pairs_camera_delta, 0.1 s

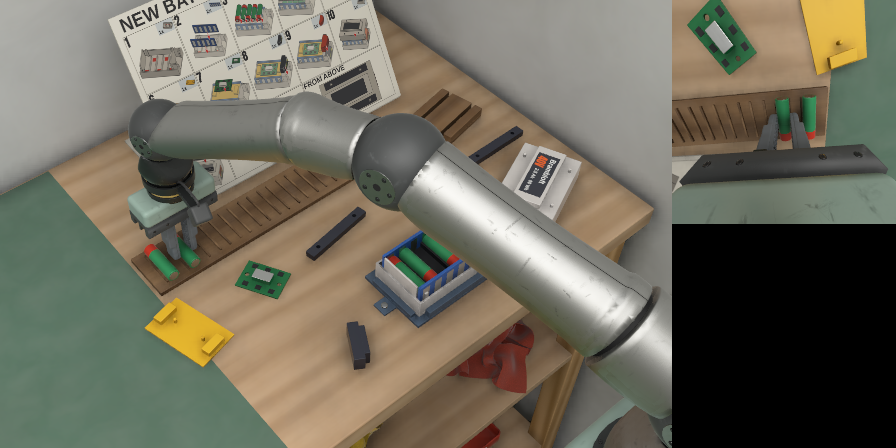R -220 30 1354, 0 66 75, -77 48 -42, 17. Base. Camera 1065, 0 -66 -75

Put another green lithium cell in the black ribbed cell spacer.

position x=+0 y=-3 z=-4 grip=-4
